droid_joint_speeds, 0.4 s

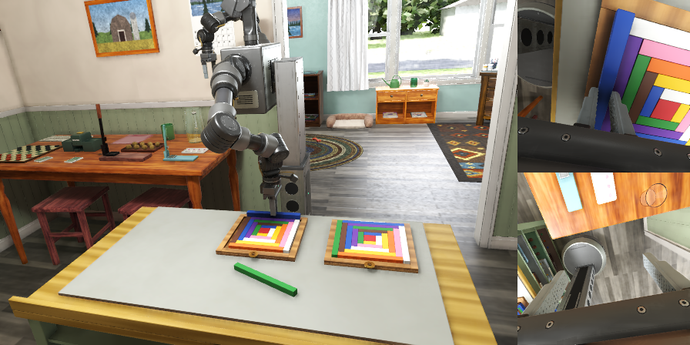R joints -24 139 38 123 -65 38 158, 413 -349 517, 0 0 -100, 0 -100 0, 110. L joints -24 68 -111 123 63 -39 49, -106 395 64, 0 0 -100, 0 100 0, 18. Torso joints 860. Base. Camera -449 1636 711, 28 -89 -35, -96 -27 -8

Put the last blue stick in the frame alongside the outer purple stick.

[0.00, 0.00, 0.00, 0.00, 0.00, 0.00, 0.00, 0.00, 0.02, 0.01, 0.00, -0.05, -0.07, 0.02, 0.08, 0.90, 0.000, 0.000, 0.000, 0.000]
